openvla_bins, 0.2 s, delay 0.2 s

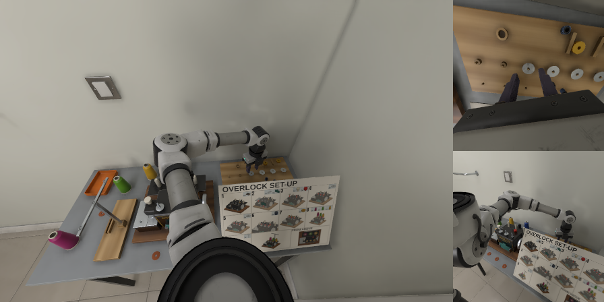R 133 92 815, -1 69 72, 89 -33 33, 41. Base. Camera 715, 0 -69 -72

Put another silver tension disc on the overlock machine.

128 138 138 128 128 128 94 128 128 128
